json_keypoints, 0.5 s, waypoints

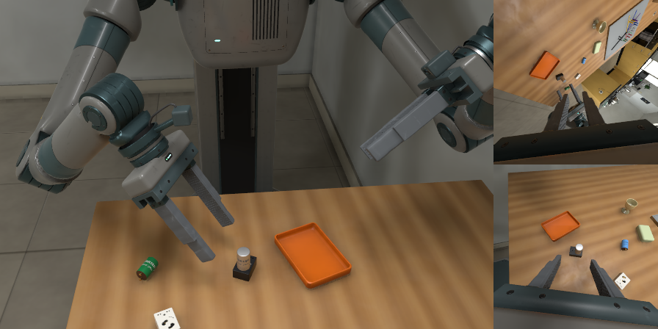R 614 -121 65, 27 52 -81, 88 -47 0, 72. L 639 109 228, 20 -80 -57, 83 -17 53, 34. Camera 1169 -151 615, -80 12 -59, 14 99 0
{"right": {"points": [581.3, -182.5, 163.0, 573.0, -99.2, 65.4, 654.6, -142.2, 65.3]}, "left": {"points": [615.4, 204.1, 296.4, 661.6, 104.0, 242.1, 616.9, 113.1, 213.7]}}

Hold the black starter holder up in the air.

{"right": {"points": [583.4, -179.5, 160.7, 573.5, -97.2, 62.4, 655.7, -139.3, 62.3]}, "left": {"points": [615.7, 202.2, 297.3, 661.1, 102.2, 242.0, 616.5, 112.0, 213.8]}}
